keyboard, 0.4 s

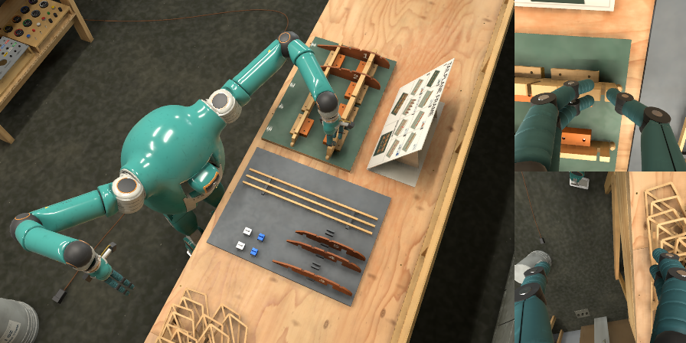R -539 1445 382, 5 100 -1, 84 -5 -54, 126, tips 0 -75 146, 12 74 147, -12 74 147. L 205 1564 927, 20 98 -4, -41 5 -91, 15, tips 0 16 145, 12 -16 147, -12 -15 146. Base. Camera 1681, -5 89 45, 100 6 0

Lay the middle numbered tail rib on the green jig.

L> a23 s93 k1 l1
